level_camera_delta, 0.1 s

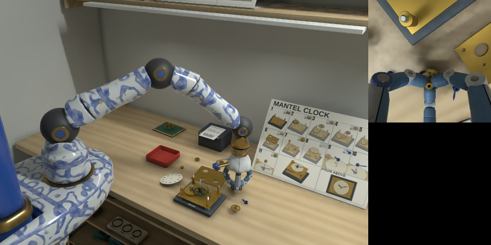R 192 747 950, 0 100 0, 14 0 99, 6, tips 0 -12 132, 10 6 132, -9 5 132. Base. Camera 766, 0 45 89, 100 0 0

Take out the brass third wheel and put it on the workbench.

R500503500500500499494t500507495i491493492m508494493
